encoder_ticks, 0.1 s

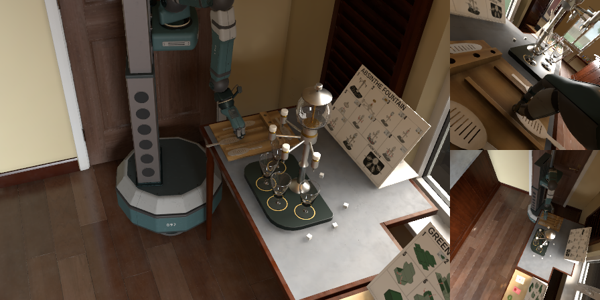R joints 61 61 124 -42 10, 292 -376 23, 10 3 -99, 36 -93 1, 0, tips 26 41 124, 21 53 124, 6 35 76. Torso joints 706. Base. Camera 17 -1964 1415, 10 73 -67, 99 -11 4
2742,2736,3459,1567,2162,0,26,41,124,21,53,124,6,35,76,706,0,0,2048

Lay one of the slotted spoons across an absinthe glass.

2756,2734,3460,1576,2142,0,18,35,124,23,62,127,5,35,75,706,0,0,2048
